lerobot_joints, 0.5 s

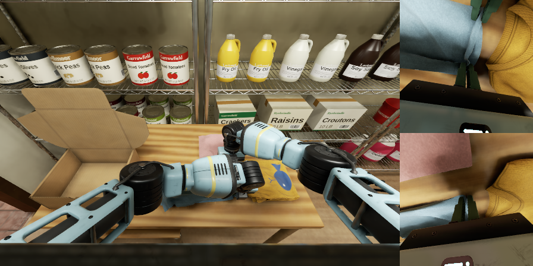R joints 76 13 -89 51 -96 84 36, 500 -135 815, -25 -1 -97, 4 -100 -1, 8. L joints 70 -15 -96 62 51 -81 86, 394 -139 816, 19 7 -98, 5 -100 -6, 5. Torso joints 510. Base. Head 0 44. Camera 104 0 1439, 72 0 -69, 0 -100 0
{"right_j1.pos": 75.6, "right_j2.pos": 13.3, "right_j3.pos": -89.1, "right_j4.pos": 51.3, "right_j5.pos": -96.5, "right_j6.pos": 83.7, "right_j7.pos": 35.8, "right_grip.pos": 7, "left_j1.pos": 69.6, "left_j2.pos": -14.9, "left_j3.pos": -96.2, "left_j4.pos": 61.9, "left_j5.pos": 51.5, "left_j6.pos": -81.2, "left_j7.pos": 85.5, "left_grip.pos": 5, "t1.pos": 509.5, "forward.pos": 0.0, "left.pos": 0.0, "turn_left.pos": 0.0, "pan.pos": 0.1, "tilt.pos": 44.0}

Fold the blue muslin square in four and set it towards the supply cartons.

{"right_j1.pos": 75.6, "right_j2.pos": 12.6, "right_j3.pos": -89.1, "right_j4.pos": 50.5, "right_j5.pos": -96.3, "right_j6.pos": 83.9, "right_j7.pos": 35.7, "right_grip.pos": 7, "left_j1.pos": 69.7, "left_j2.pos": -14.3, "left_j3.pos": -96.1, "left_j4.pos": 62.3, "left_j5.pos": 51.7, "left_j6.pos": -81.5, "left_j7.pos": 85.2, "left_grip.pos": 6, "t1.pos": 508.8, "forward.pos": 0.0, "left.pos": 0.0, "turn_left.pos": 0.0, "pan.pos": 0.1, "tilt.pos": 43.9}
